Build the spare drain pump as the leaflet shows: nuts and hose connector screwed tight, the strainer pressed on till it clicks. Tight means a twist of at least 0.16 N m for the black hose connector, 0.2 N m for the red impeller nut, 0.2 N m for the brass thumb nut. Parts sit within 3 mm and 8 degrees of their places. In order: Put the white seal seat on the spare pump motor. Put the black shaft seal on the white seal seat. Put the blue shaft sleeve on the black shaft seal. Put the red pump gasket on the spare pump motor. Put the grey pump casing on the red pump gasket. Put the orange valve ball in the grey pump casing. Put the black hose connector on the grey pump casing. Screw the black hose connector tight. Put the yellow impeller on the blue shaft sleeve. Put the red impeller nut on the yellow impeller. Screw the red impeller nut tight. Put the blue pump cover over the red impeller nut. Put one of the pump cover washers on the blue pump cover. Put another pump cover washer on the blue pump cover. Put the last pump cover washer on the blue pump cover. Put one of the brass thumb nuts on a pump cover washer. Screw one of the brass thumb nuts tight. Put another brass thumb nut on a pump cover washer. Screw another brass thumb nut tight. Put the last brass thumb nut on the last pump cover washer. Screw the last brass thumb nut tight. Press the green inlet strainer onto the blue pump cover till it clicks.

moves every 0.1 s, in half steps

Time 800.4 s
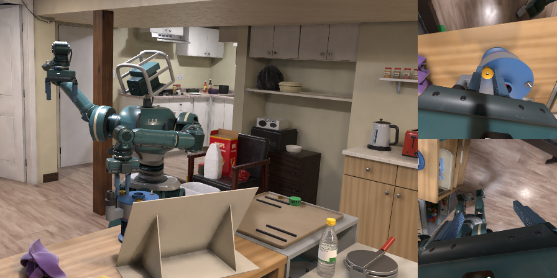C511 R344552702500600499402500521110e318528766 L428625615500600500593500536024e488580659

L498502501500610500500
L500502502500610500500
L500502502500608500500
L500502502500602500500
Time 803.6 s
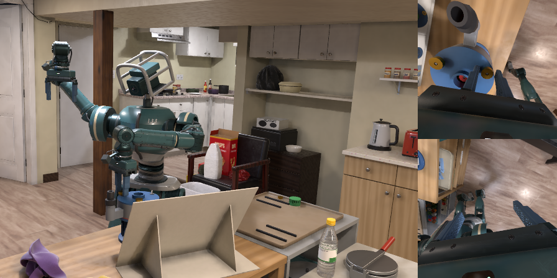C511 R344552702500600499402500521110e318528766 L428625615500600500425500567035e488580659

L500500500500464500500
L500500500500464500500
L500500500500464500500
L500500500500464500500
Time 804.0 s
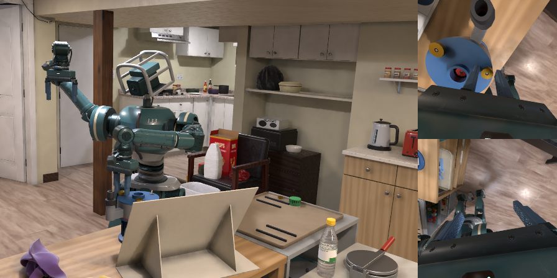C511 R344552702500600499402500521110e318528766 L428625615500600500410500544035e488580659

L500500500500466500500
L500500500500466500500
L500500500500464500500
L500500500500464500500
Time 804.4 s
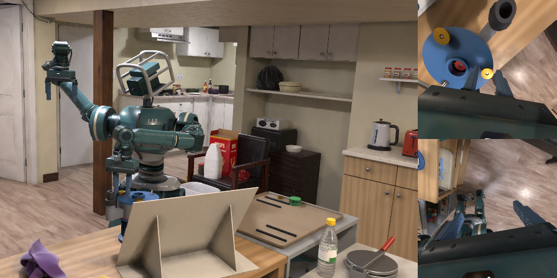C511 R344552702500600499402500521110e318528766 L428625615500600500402500519035e488580659

L500500500500464500500
L500500500502464500500
L500500500501464502500
L500500500500460500500
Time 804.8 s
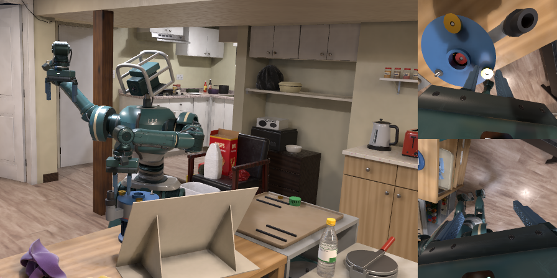C511 R344552702500600499402500521110e318528766 L428625615500600500400500492035e488580659

L500500500500436500500
L500500500500408500500
L500500500500394500500e500492500
L500500500502396500500
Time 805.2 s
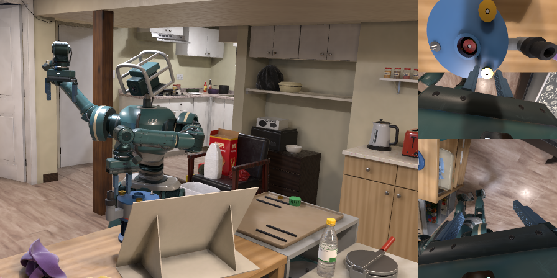C511 R344552702500600499402500521110e318528766 L428625615500600500423500436035e488580659

L500498500502420500500
L500500502500448500500
L500500500500462500500
L500500500500464500500
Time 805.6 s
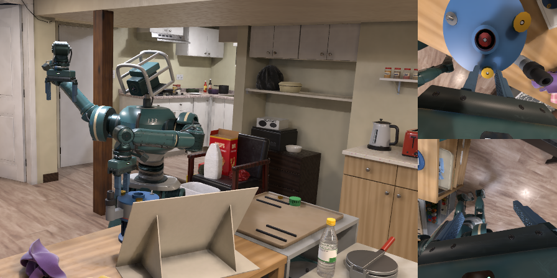C511 R344552702500600499402500521110e318528766 L428625615500600500459500409035e488580659

L500500500500464500500
L500500500500460500500
L500500500500434500500
L500500500502416500500
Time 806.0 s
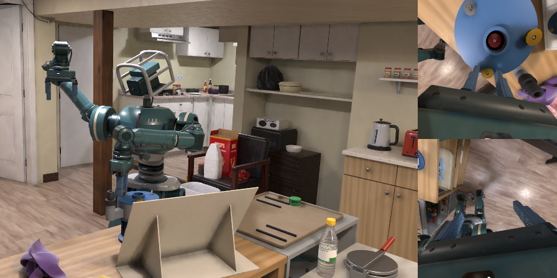C511 R344552702500600499402500521110e318528766 L428625615500600500494500400035e488580659

L500500500502440500500
L500500500500476500500
hold
L500500500500500500481
